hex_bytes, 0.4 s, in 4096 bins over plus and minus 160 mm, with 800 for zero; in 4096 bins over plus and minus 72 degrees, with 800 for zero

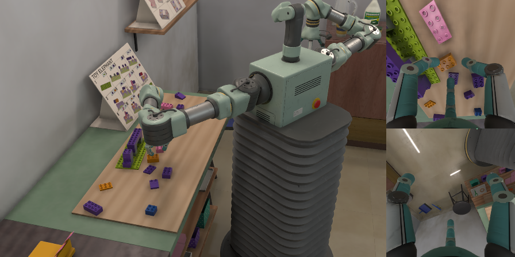R 531 817 1988, 0 100 0, -96 0 -29, 142, tips 0 -82 147, 71 41 147, -71 41 147. L -178 988 1477, 0 100 0, 99 0 10, 50, tips 0 33 147, 29 -17 147, -28 -16 147. Base. Camera 1056, -1 52 85, 100 3 0

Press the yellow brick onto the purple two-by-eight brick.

8008008008008008000008008008008008008008008008007F67F9874800800800A59800800800800800800800800800800800800
